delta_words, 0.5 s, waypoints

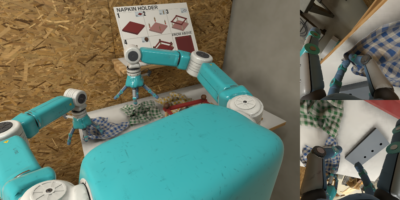R -81 416 757, 0 100 0, -4 0 -100, 40, tips 0 -30 122, 96 0 109, 0 23 122, -96 0 109. L -322 564 677, 0 100 -1, -44 1 90, 0, tips 0 6 123, 76 0 122, 0 -7 123, -75 0 122. Base. Camera 603, -2 49 87, 100 4 0

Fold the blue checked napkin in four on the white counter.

R left 38 down 34 near 2 ccw 20 close 1t500504501i499500500m500503501r500500500 L left 32 up 1 near 25 tipaway 0t500463463i500500500m500543441r500500500 B500500500
